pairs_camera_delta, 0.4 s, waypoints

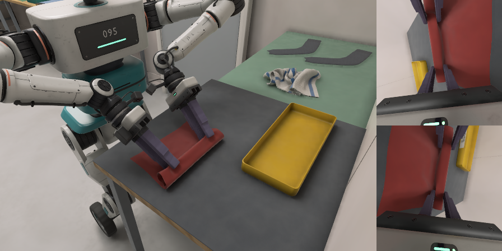R -47 103 645, 70 71 10, 47 -36 -81, 28. L 52 29 735, 49 87 -9, -47 35 81, 28. Base. Camera 514, -3 -78 -62

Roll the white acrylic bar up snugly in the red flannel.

R: position x=+0 y=+2 z=+1 rotation rx=-3.2 ry=+2.6 rz=-3.2 grip=+15 | L: position x=-1 y=+2 z=+2 rotation rx=-3.2 ry=+2.6 rz=-3.1 grip=+15
